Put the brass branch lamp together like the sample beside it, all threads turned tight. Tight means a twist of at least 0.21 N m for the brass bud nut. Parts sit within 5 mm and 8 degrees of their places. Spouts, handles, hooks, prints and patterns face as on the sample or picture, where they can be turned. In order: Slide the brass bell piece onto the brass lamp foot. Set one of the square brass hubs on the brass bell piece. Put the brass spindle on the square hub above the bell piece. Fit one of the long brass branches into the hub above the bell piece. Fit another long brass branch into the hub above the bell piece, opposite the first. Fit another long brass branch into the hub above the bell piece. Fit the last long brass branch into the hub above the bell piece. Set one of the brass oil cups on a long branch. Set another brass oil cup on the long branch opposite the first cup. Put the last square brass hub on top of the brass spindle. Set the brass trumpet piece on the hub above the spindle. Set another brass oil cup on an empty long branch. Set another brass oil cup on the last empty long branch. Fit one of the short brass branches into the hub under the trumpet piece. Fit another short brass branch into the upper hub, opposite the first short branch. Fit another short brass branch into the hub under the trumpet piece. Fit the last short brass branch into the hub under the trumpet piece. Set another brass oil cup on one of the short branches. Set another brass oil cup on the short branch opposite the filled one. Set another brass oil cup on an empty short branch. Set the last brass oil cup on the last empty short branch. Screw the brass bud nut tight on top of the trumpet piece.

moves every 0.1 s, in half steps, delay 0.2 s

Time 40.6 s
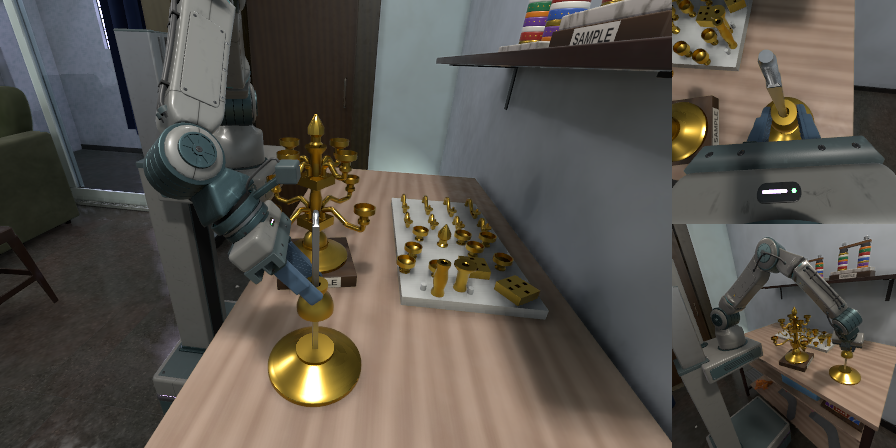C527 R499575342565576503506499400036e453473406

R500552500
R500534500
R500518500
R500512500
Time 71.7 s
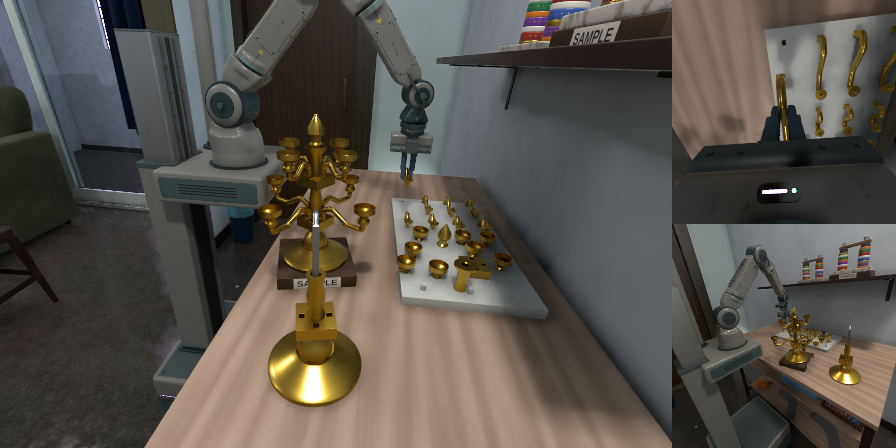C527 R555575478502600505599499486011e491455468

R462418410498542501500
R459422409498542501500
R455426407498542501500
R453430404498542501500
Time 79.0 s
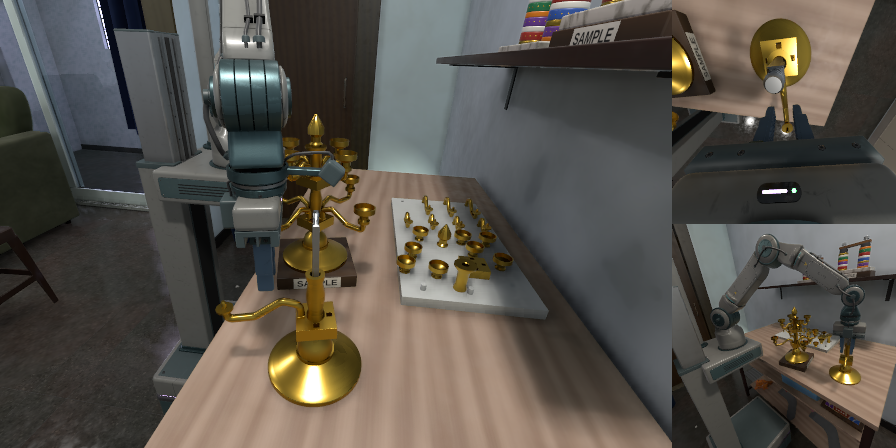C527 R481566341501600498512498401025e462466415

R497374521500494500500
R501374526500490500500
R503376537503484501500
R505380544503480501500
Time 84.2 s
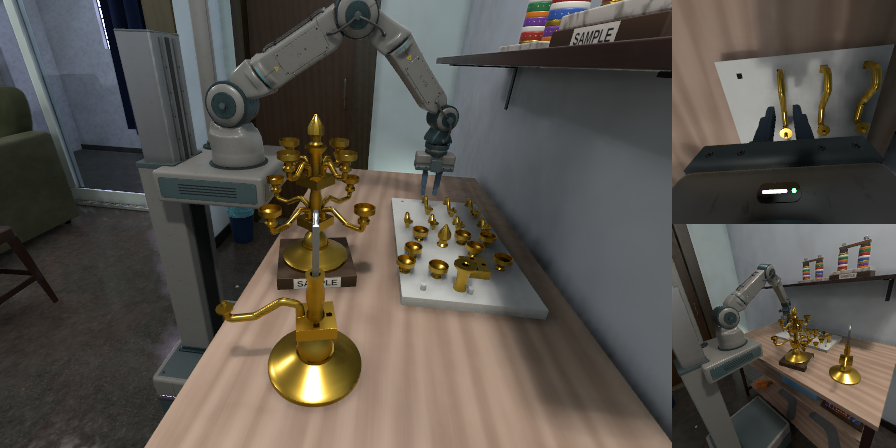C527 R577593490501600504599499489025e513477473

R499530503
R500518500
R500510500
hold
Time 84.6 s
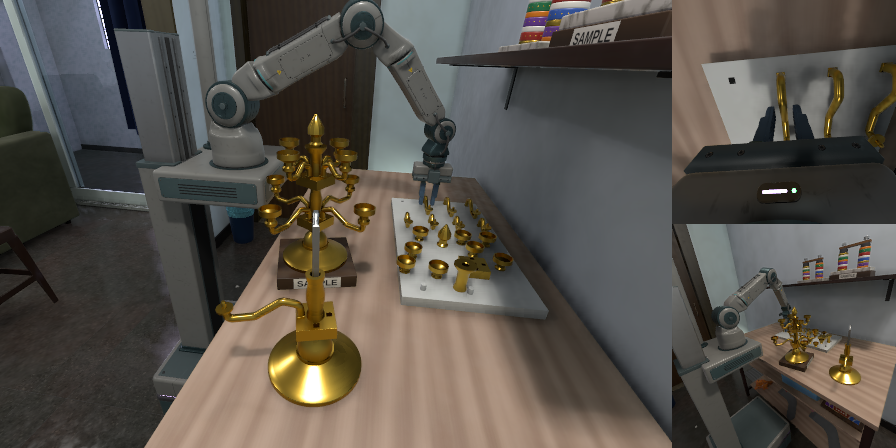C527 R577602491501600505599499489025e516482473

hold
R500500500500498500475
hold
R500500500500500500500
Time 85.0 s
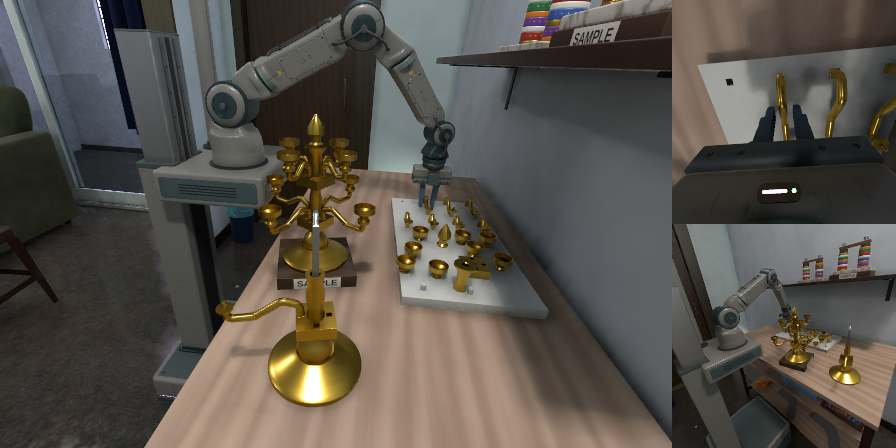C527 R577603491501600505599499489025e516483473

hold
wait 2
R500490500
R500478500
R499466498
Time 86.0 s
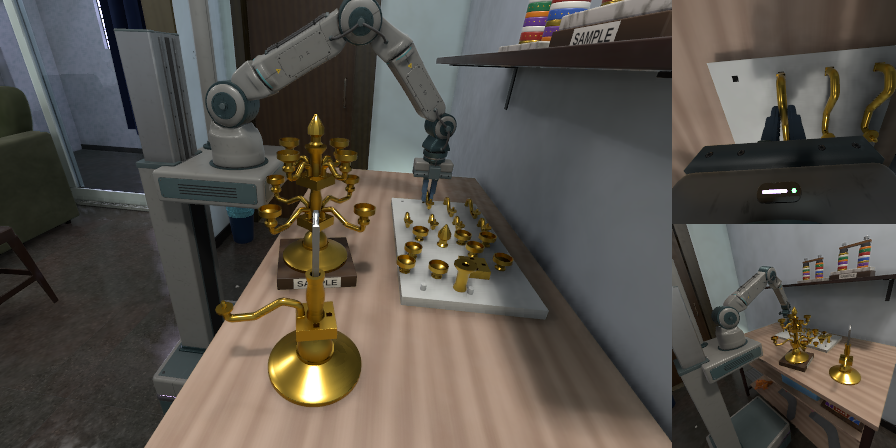C527 R577597490501600504599499489011e514479473

R468442423498556501500
R468454423498566501500
R471464431500568500500
R473472434500568500500
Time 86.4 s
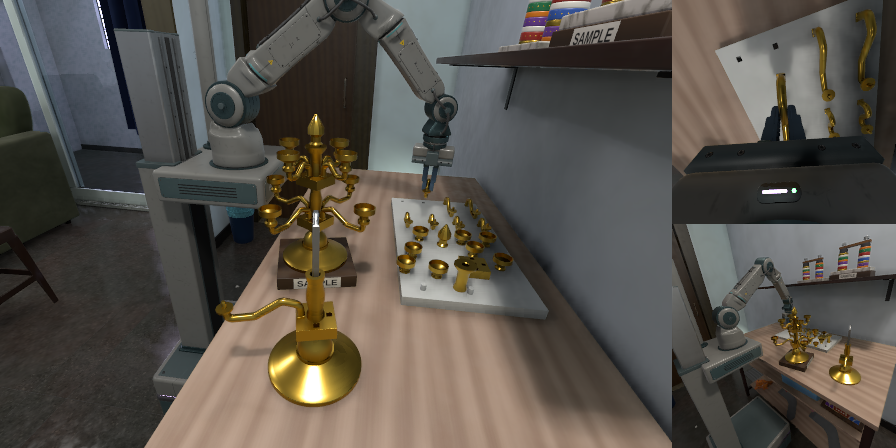C527 R572584478502600504593499463011e505468469

R473474434499568503500
R471476435499568503500
R471478435500568500500
R470480433500566500500
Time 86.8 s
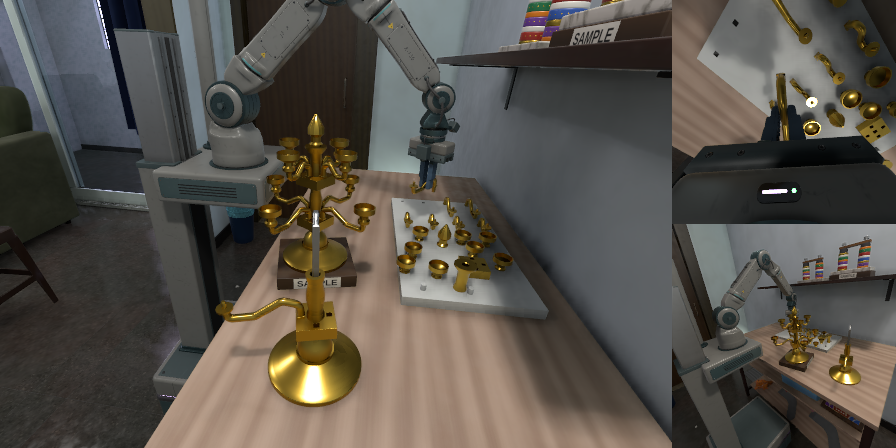C527 R566577463503600502564500423011e498461467

R472482432498566501500
R472484432498568501500
R470484433500568500500
R469484432500568500500
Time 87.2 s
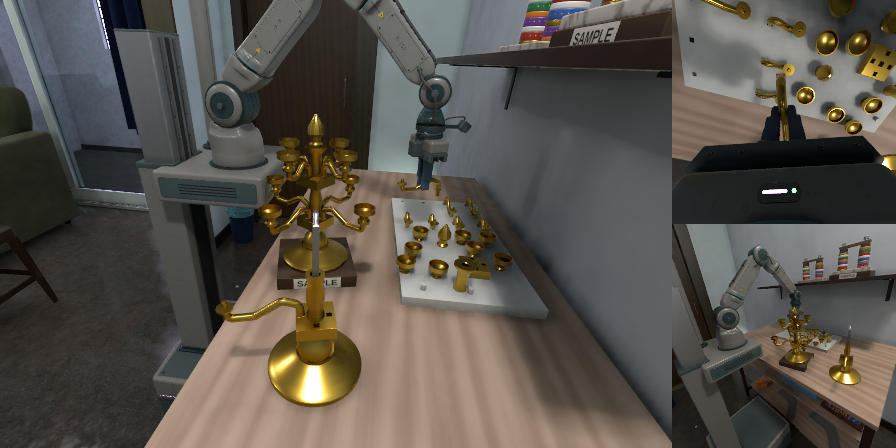C527 R560573449504600501519500402011e494457466

R469486432501568502500
R470488433501566502500
R472490432498566501500
R470490433498568501500
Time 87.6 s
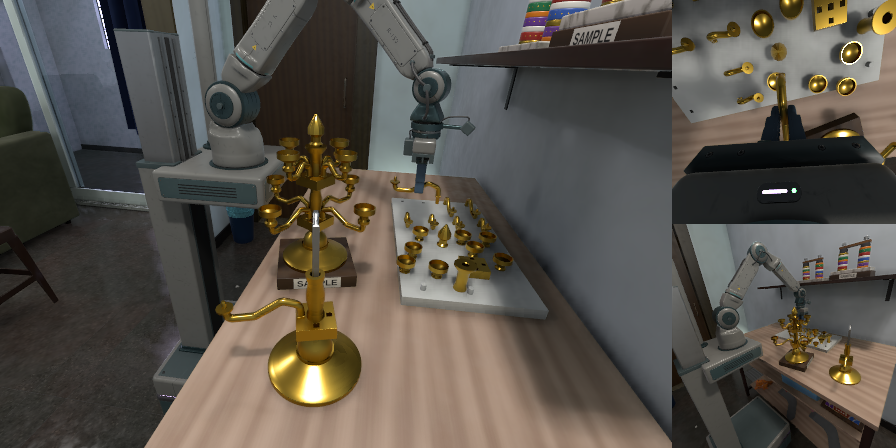C527 R554570435503600499468500405011e492455465

R470492433500568500500
R470494433500568500500
R469494432500568500500
R472494432500568500500
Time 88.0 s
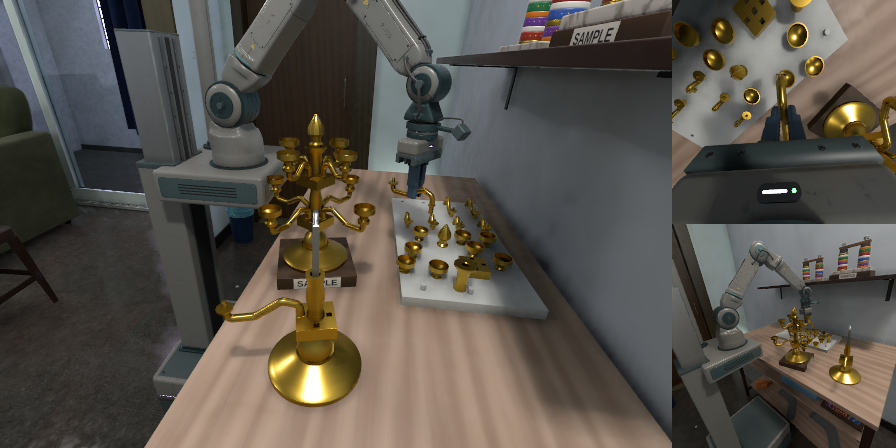C527 R548568420502600498426500432011e491456463

R470496433502568499500
R470498433502566499500
R470500433500566500500
R470502433501568502500
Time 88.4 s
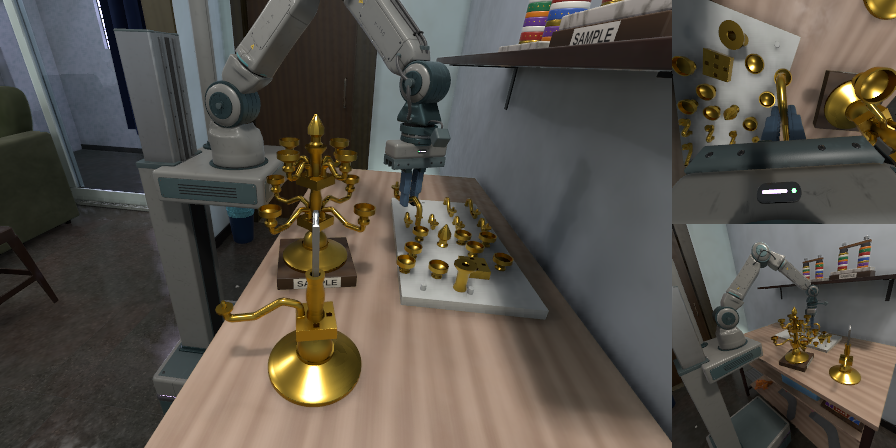C527 R542568406501600499403501477011e493458459

R472502432500568500500
R470502433500568500500
R470504433500568500500
R470506433502568499500
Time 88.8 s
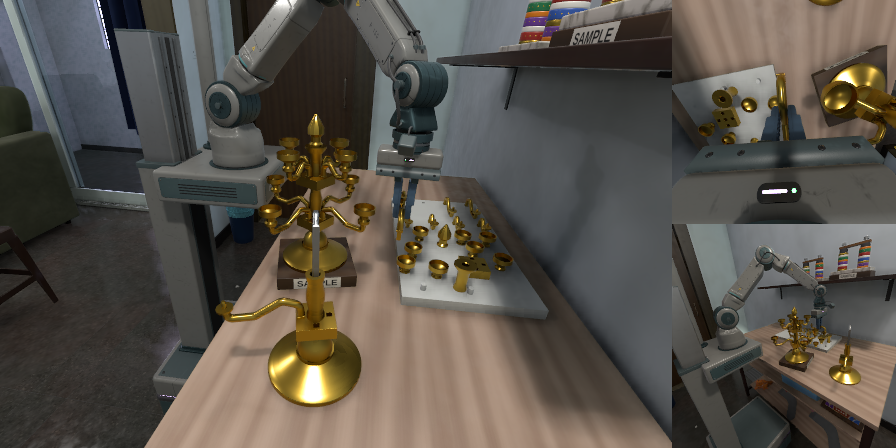C527 R535568391500600499404500526011e495462454

R470508433501568497500e516532470
R470508433499566498500
R470510433500566500500
R465514425500568500500
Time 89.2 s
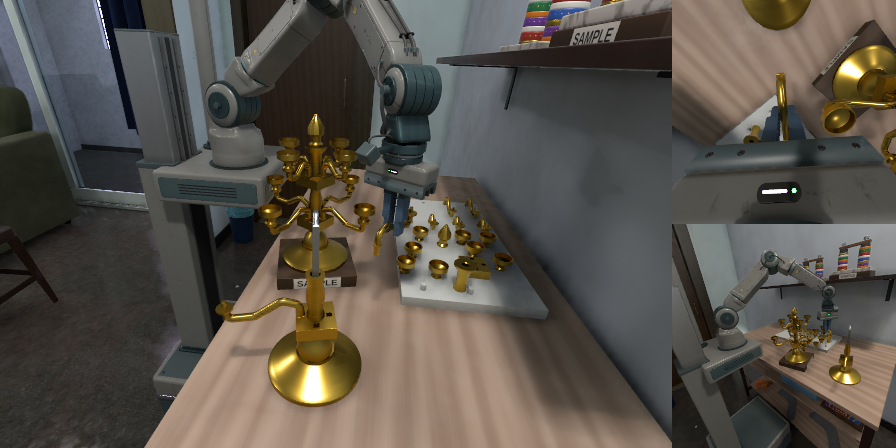C527 R529569377501600500429500570011e498468447

R459518417499566498500
R457518418499550498500
R459516424499534498500
R467510443500518500500
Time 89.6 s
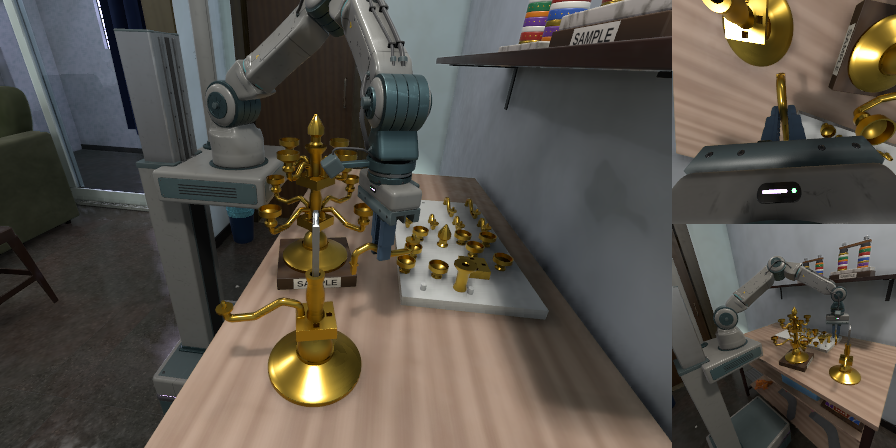C527 R522572361501600500471500596011e500477438

R477504465500506500500
R490500485
hold
hold
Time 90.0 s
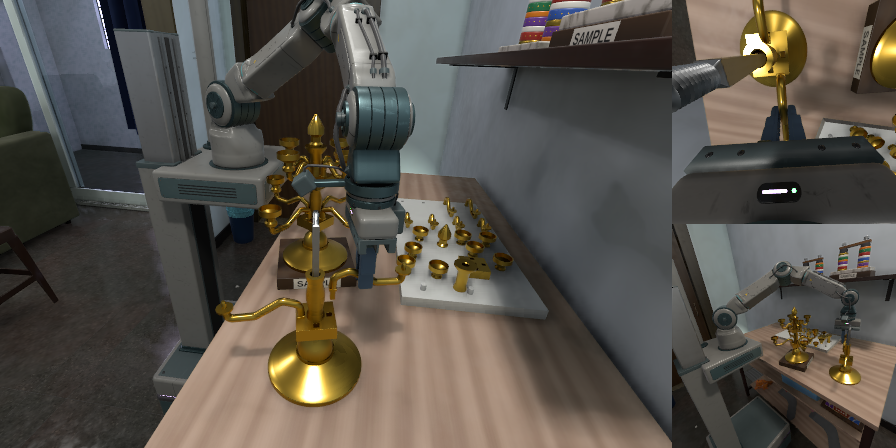C527 R515575348501600500487500599011e498483428

hold
hold
R500500500500502500500
R499502498
R498502494
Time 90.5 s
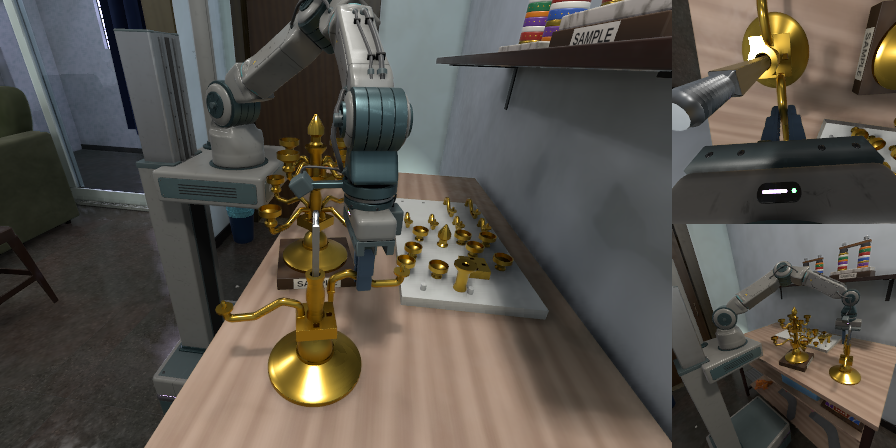C527 R515575348501600500487500599011e498484428

R499504491
R499504491
R499506491
R499506491
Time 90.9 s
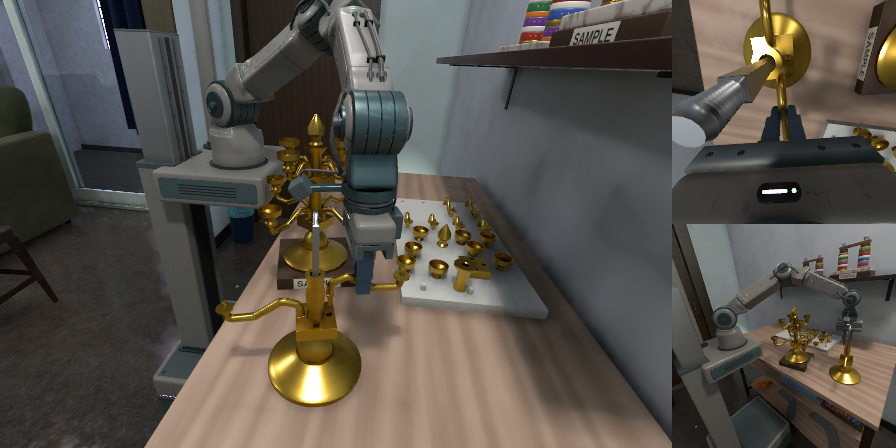C527 R514576346501600500488500599011e498485427

R498508494
R499508496
R499508498
R500508500
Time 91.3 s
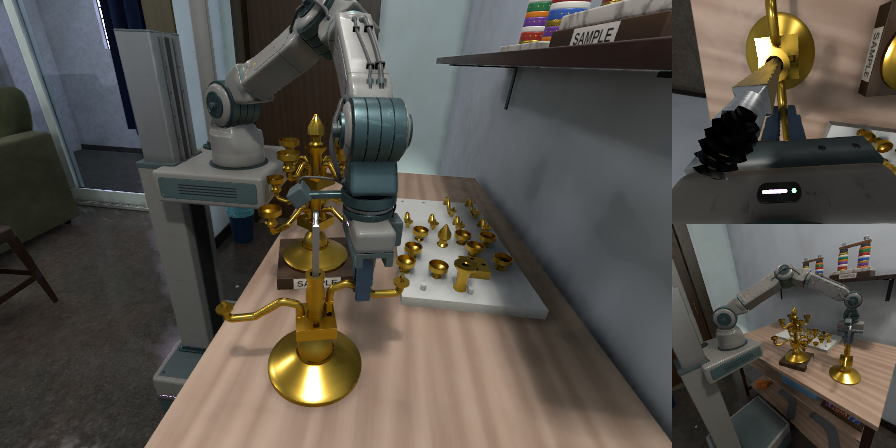C527 R514578345501600500488500599011e498486425

R500510500
R500510500
R498512501
R500510500
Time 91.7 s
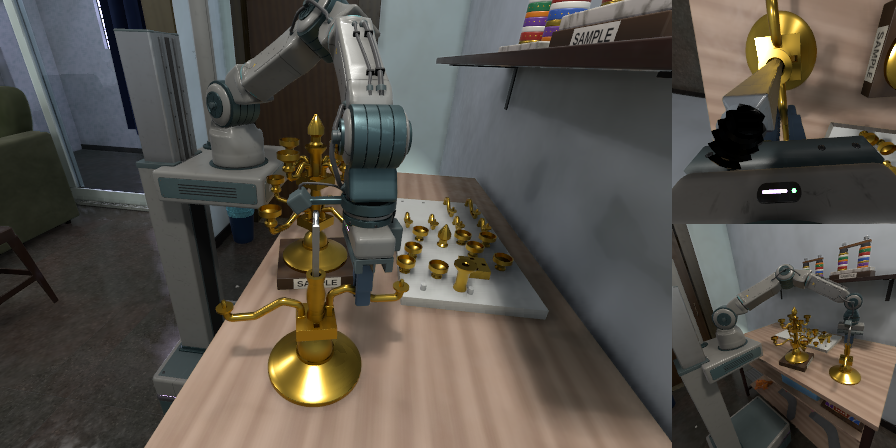C527 R514579345501600500488500599011e498487424

R501510502501502502500
R501510502499502503500
R501510502501500504500
R498508501501500504500
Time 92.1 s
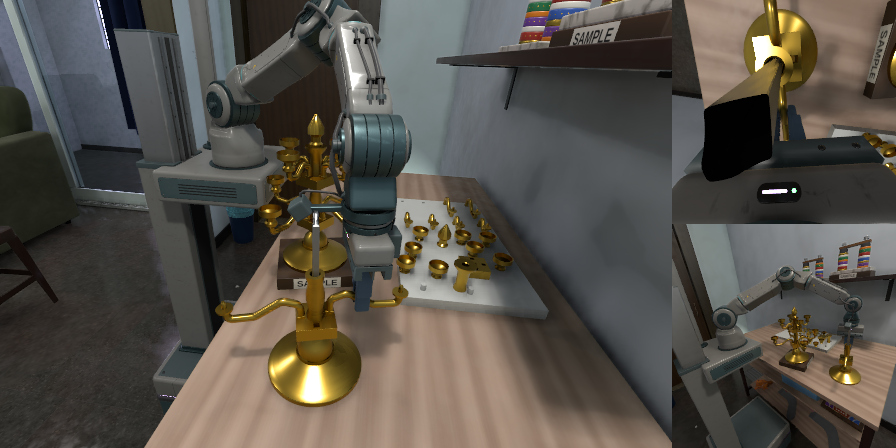C527 R514582345501600500488500599011e498489424

R498506501499500503500
hold
R500498500
hold
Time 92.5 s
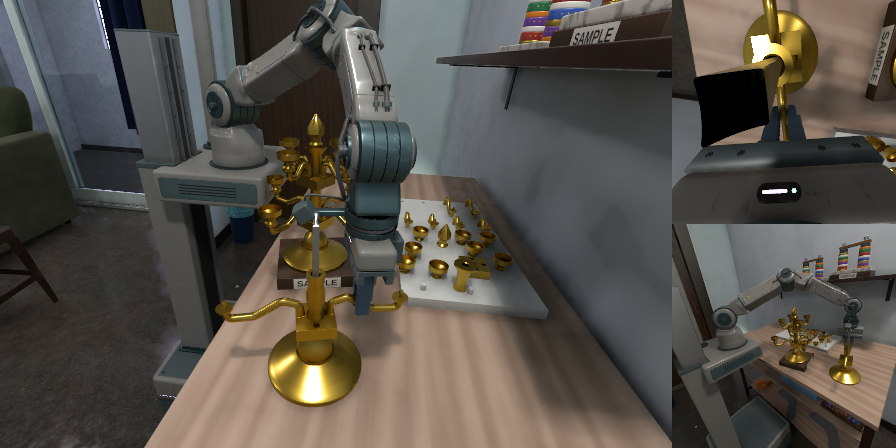C527 R514584345498600499488500599011e499491424

hold
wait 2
R500500500500500500514
hold
hold
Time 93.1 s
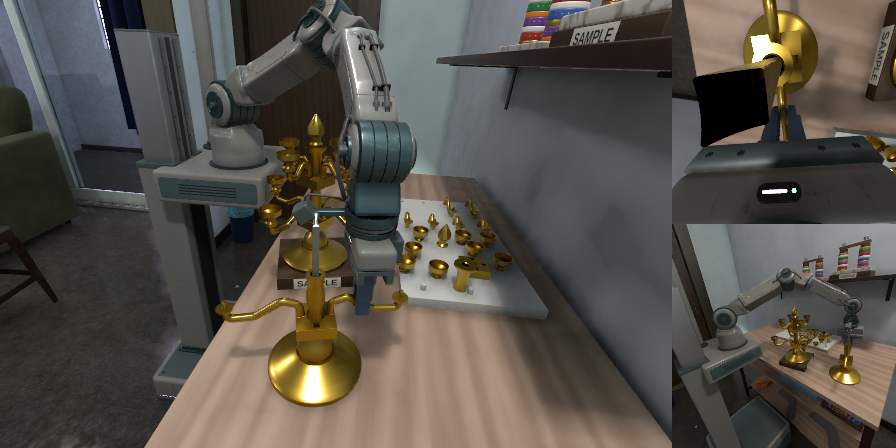C527 R514584345498600500488500599011e499491424

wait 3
R500486500
R500472500
R502454503
R507442510500496500500
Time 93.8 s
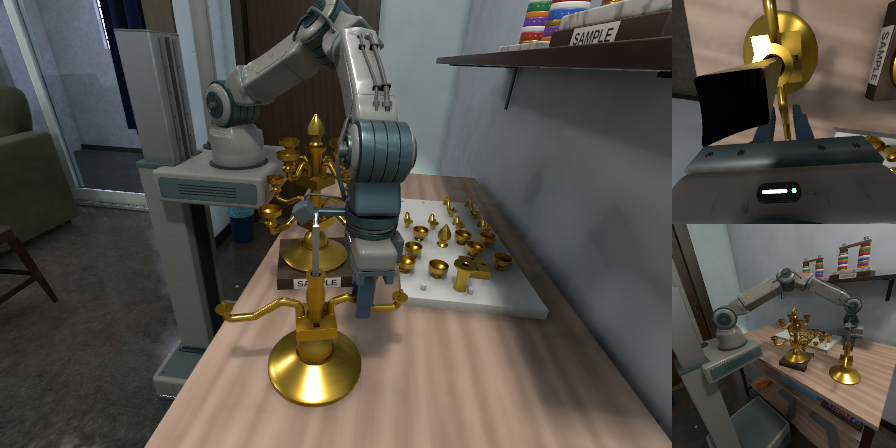C527 R514583345498600500488500599025e499490424

R520434534500482500500
R535434561500466500500
R544450577500450500500
R543470579500438500500
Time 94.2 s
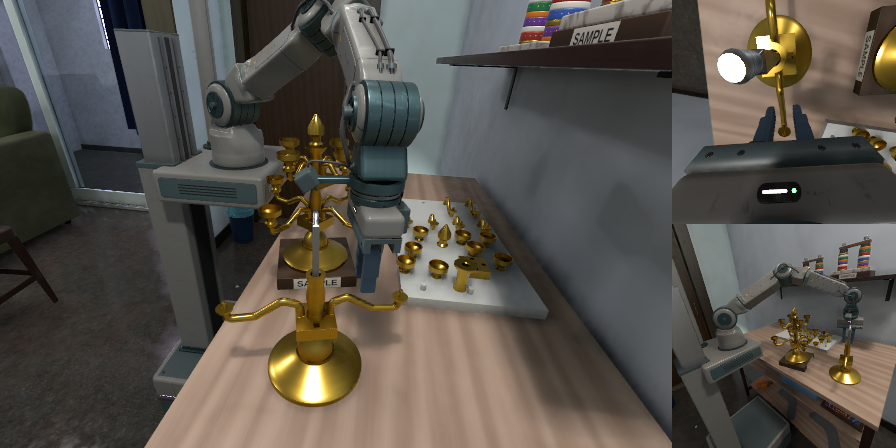C527 R516571348498600499483500598025e498483429

R540486574501434502500
R536494569501434502500
R535498568500434500500
R535500568500432500500
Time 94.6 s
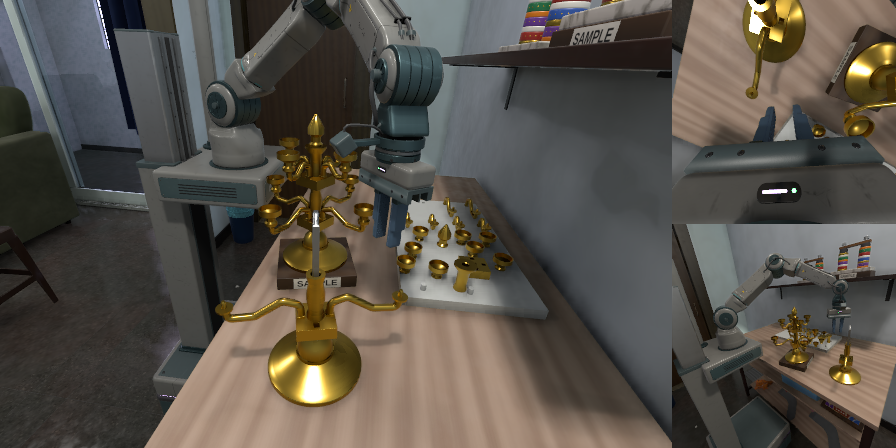C527 R525564364499600498444501583025e498472441

R535502568500432500500
R535506568500434500500
R535508568500434500500
R534508566500432500500
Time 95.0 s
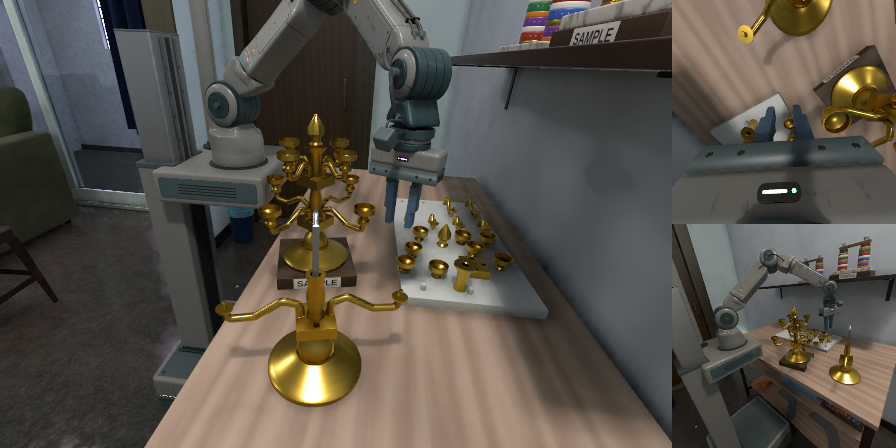C527 R533564378500600497411501545025e496465449

R535508568500432500500
R533512567500434500500
R534512569500434500500
R534512569500434500500
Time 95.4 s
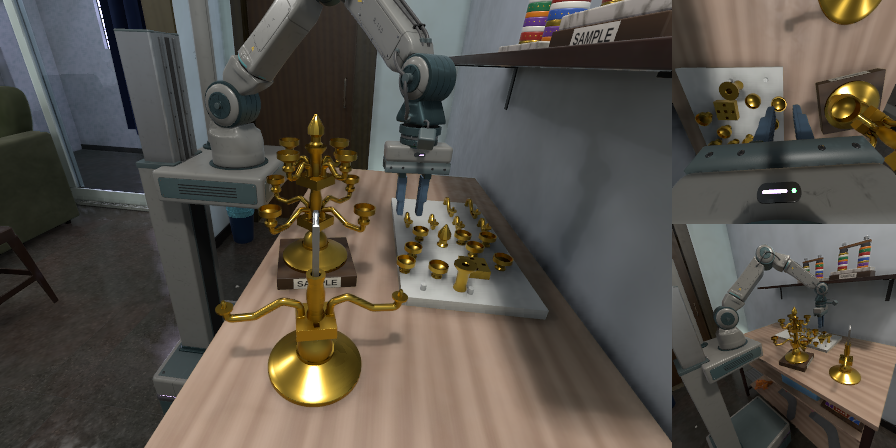C527 R540565393501600497400501497025e494461454

R533514567500434500500
R533514567500432500500
R533516567500432500500
R534516569500434500500
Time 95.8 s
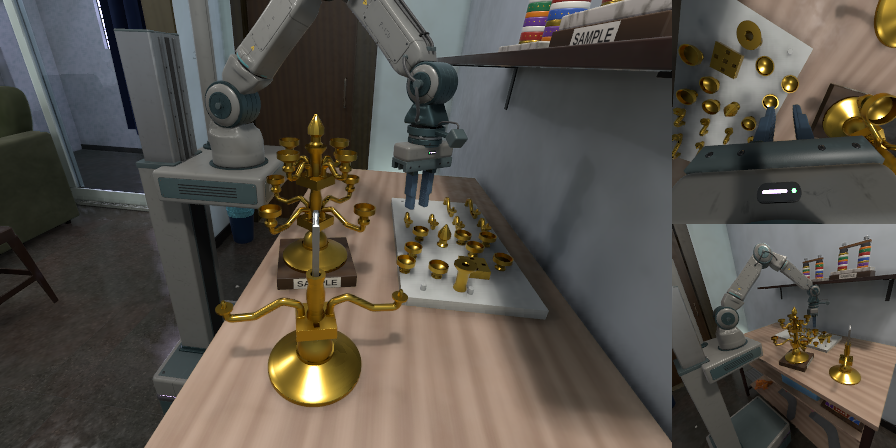C527 R547568408503600497413501450025e493459458

R534516569500434500500
R534516569502434499500
R533518567502434499500
R531518566500432500500
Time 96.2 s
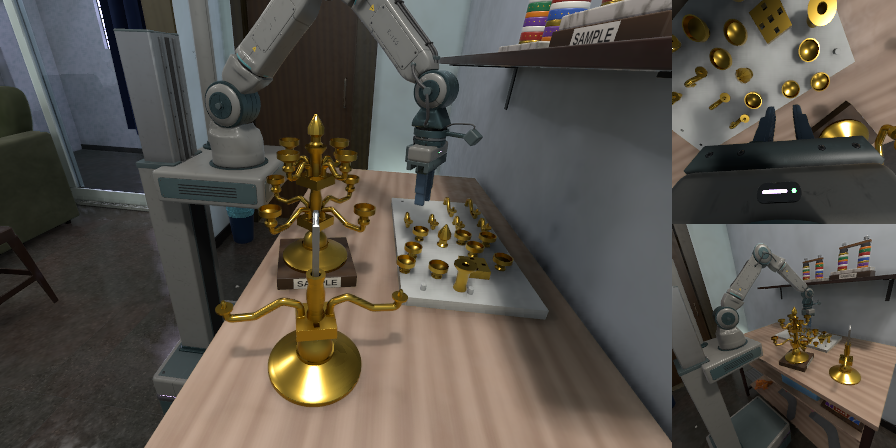C527 R554571422504600498448501414025e494458460

R534518569499432498500
R534518569499434498500
R533518567500434500500e519516511
R534520566502434499500e521518510
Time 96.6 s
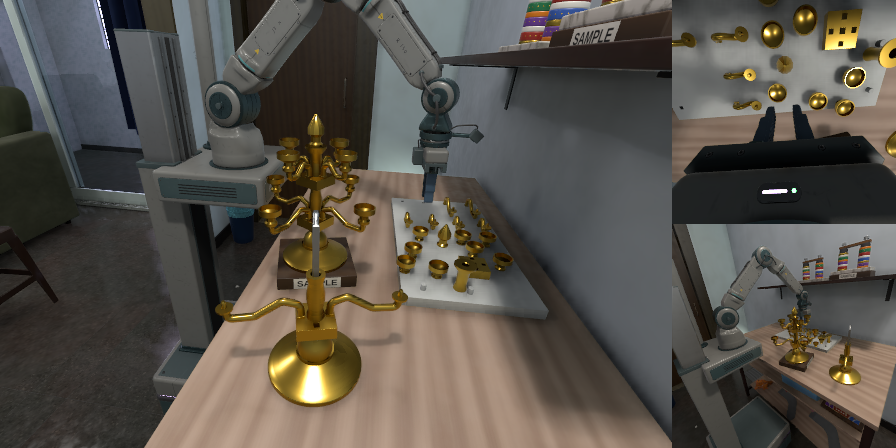C527 R561575437505600500496501400025e496460461

R535520568502434499500e522520507
R534518566500434500500e522522504
R534520566500432500500
R537520567500432500500
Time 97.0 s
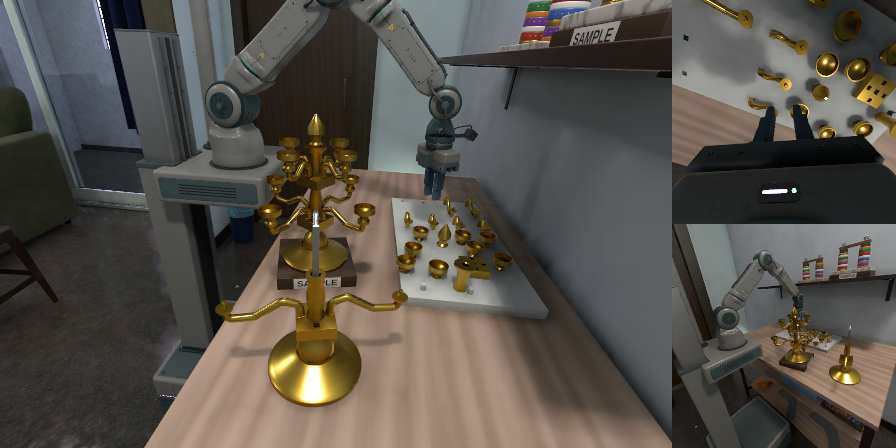C527 R568579451505600503544500410025e500464463

R537520567500434500500
R540520567502434499500
R549522573501434497500
R556522578499438498500
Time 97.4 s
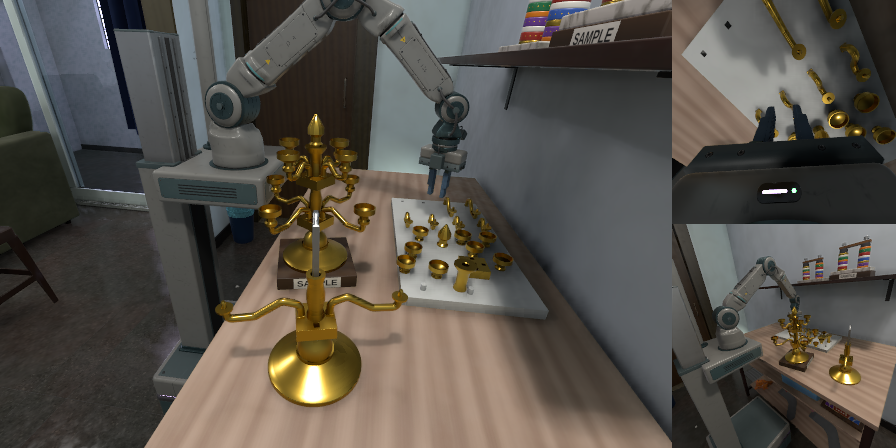C527 R576583466502600504582500442025e506470464

R564522575500452500500
R562518564500470500500
R548512543502486499500
R530504523
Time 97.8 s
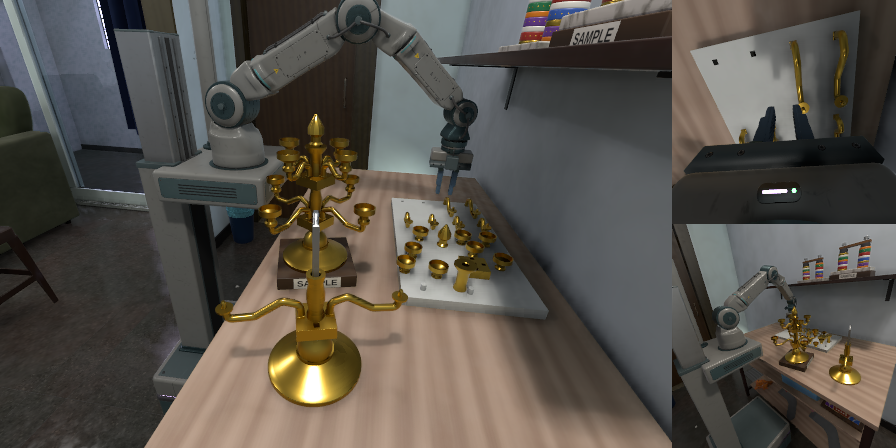C527 R587588482501600505598500482025e514481469

R516500509
hold
hold
hold
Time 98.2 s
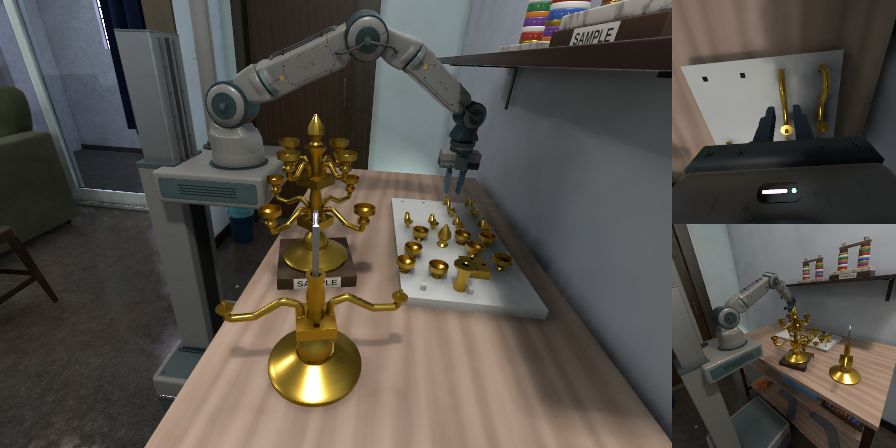C527 R595589488501600506599500489025e519488472

R499510498
R498522501497498499500
R498534501
R499540503
R500542500
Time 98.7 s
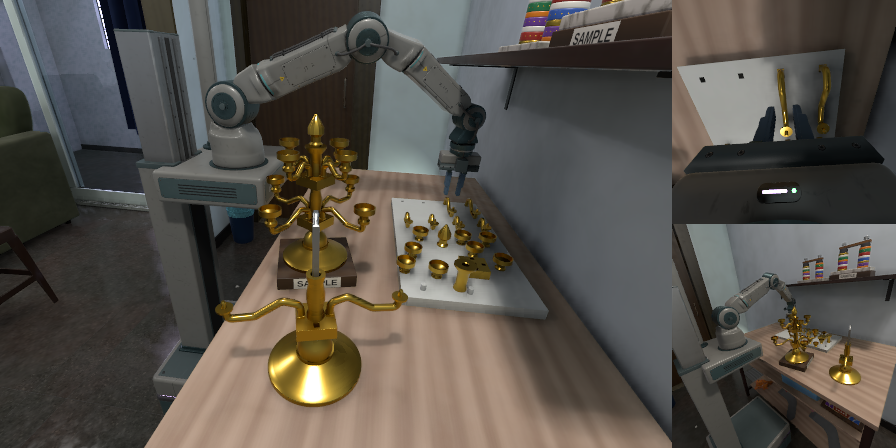C527 R595592488501600505599500489025e519489472

R500538500
R501526502
R499518503
R500510500
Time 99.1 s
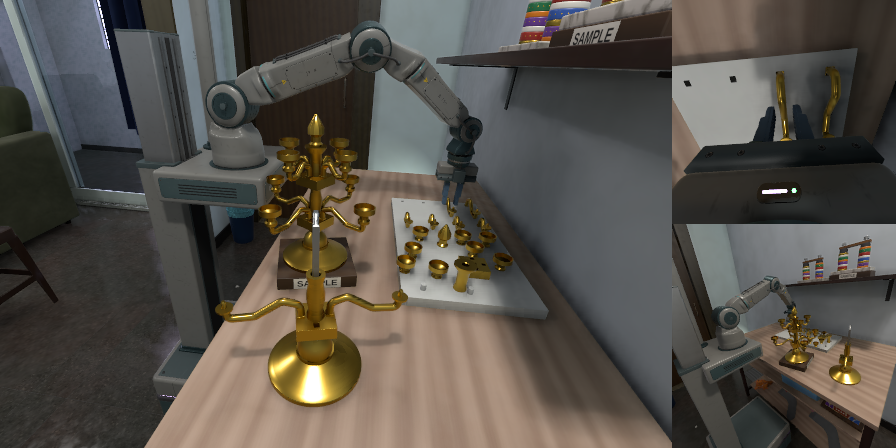C527 R595600488501600505599499489025e521494473

R500506500
R500502500
hold
R500500500500500500475
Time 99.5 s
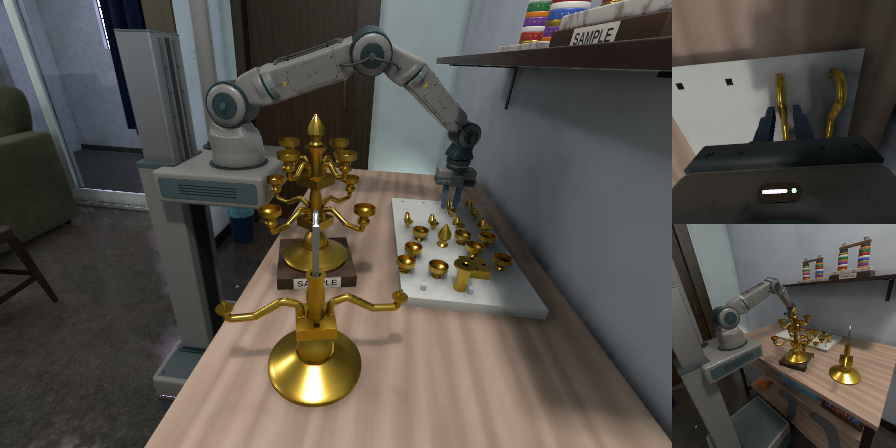C527 R595603488501600505599499489025e522496473

hold
hold
hold
hold
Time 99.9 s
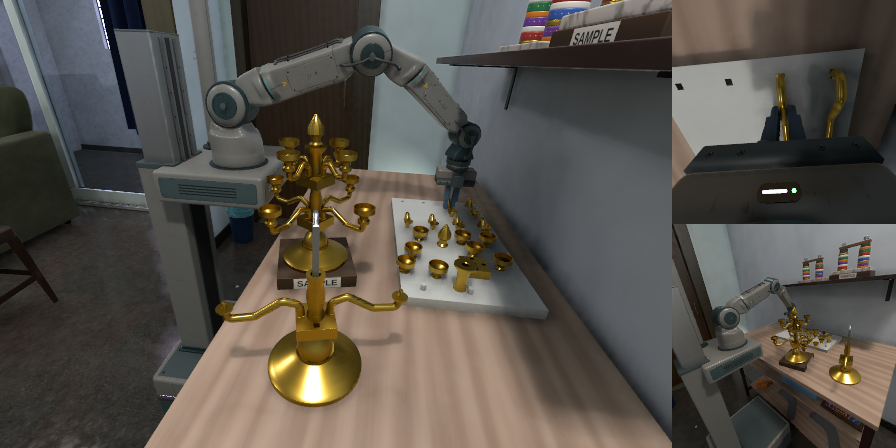C527 R595603489501600505599499489011e522496473

hold
R498490501
R497478499
R499466498
R496460493
R478456474
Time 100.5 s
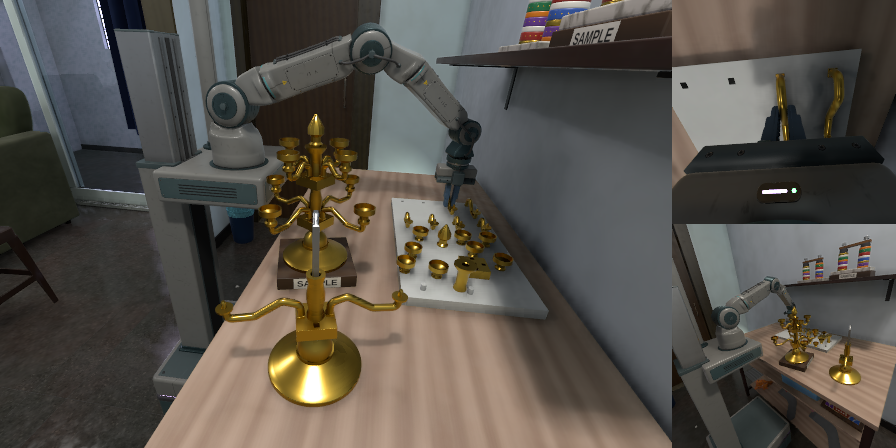C527 R595600489501600504599499489011e522494473

R457454449
R437456424
R430460409
R426462400501498502500
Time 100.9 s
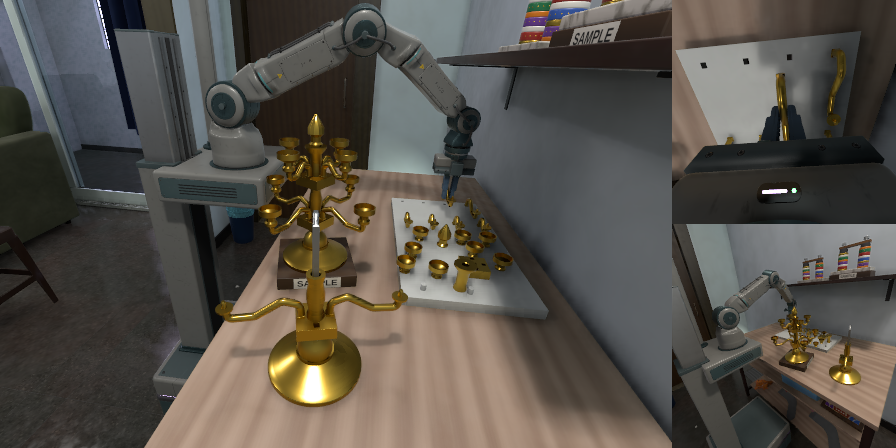C527 R589591481502600504599499489011e517485469

R427464397498496501500
R430466395498496501500
R434468393498494501500
R437468391498494501500
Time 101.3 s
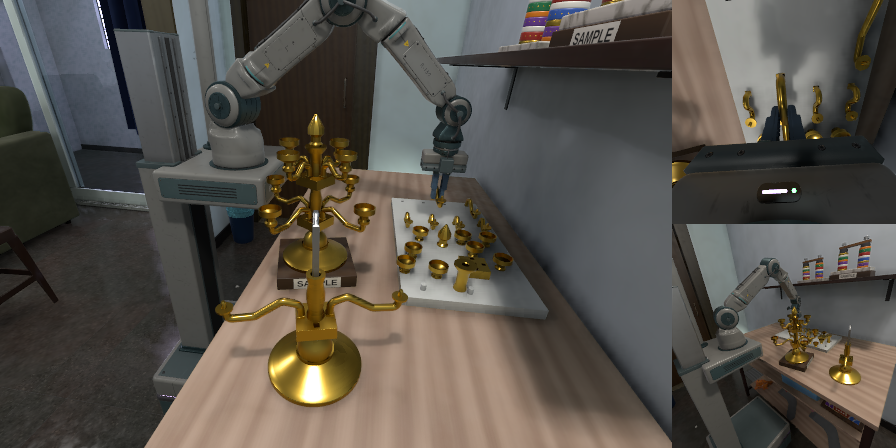C527 R573584460502600504600499491011e505472457

R439468389497494499500
R441468390497494499500
R442468387500492500500
R445468385500492500500
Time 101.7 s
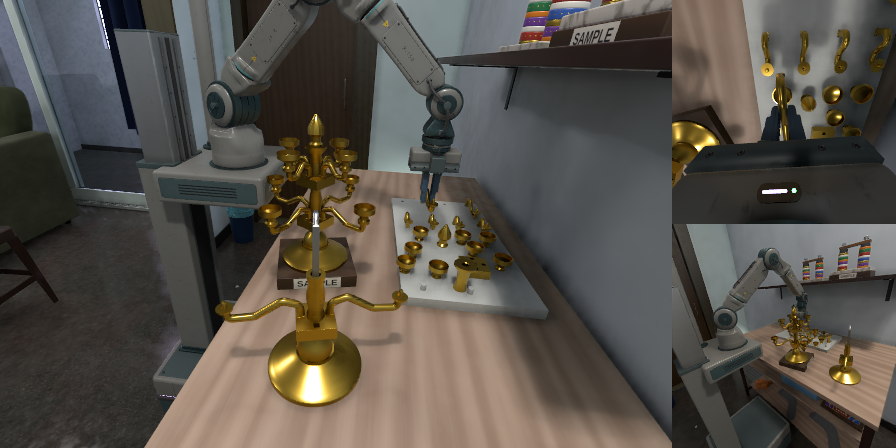C527 R560577436502600503600498496011e493464446

R447468384497494499500
R451468386497494499500
R453468385498494501500
R453468382498494501500
